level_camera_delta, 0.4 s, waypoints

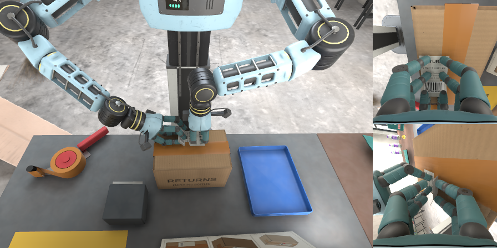R -19 559 386, 83 56 3, -56 83 -2, 13, tips 18 -21 130, 19 8 131, -19 6 131, -19 -23 131. L 43 564 387, 0 100 0, 4 0 -100, 16, tips 18 16 131, 19 -16 131, -19 -15 131, -19 16 131. Base. Camera 739, 1 79 61, 100 -1 0

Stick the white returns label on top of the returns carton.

R492501499500500500499t500500500i500499500m499500500r500499500 L501508499500500499499t501500500i500500500m500498502r500501501 B500500500
